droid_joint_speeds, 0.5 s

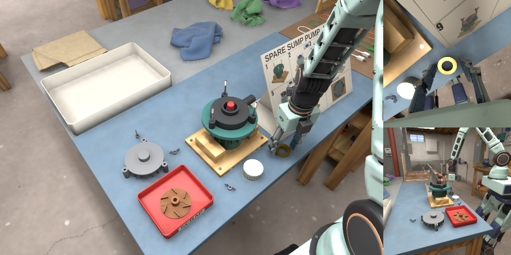R joints 25 35 -6 126 10 19 -27, 362 -196 32, 1 0 -100, -23 -97 0, 66. Torso joints 397. Base. Camera 65 292 724, 57 -30 -76, -50 -87 -3

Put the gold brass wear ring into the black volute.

[0.00, 0.00, 0.00, 0.00, 0.00, 0.00, 0.00, 0.74, 0.000, 0.000, 0.000, 0.000]
